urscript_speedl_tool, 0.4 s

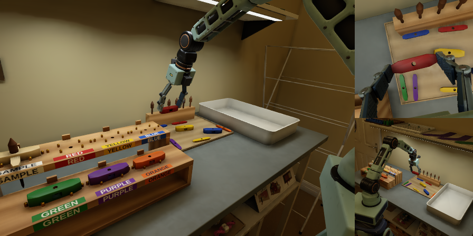R -13 255 812, -22 94 26, 76 0 65, 93. Base. Camera 409, 3 36 93, 100 -7 0

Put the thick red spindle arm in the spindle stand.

speedl(in_tool([-0.047, -0.266, -0.083, 0.00, 0.02, 0.02]), a=5)
rq_move(100)
set_base([0.000, 0.000, 0.000])
